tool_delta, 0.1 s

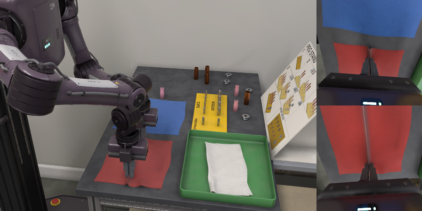R -92 751 863, 0 100 0, 99 0 -16, 3. L -63 750 1036, 0 100 0, 99 0 -16, 2. Base. Camera 1604, 0 51 86, 100 1 0

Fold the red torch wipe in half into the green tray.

R500500490499500500497 L501500490499501500498 B500500500
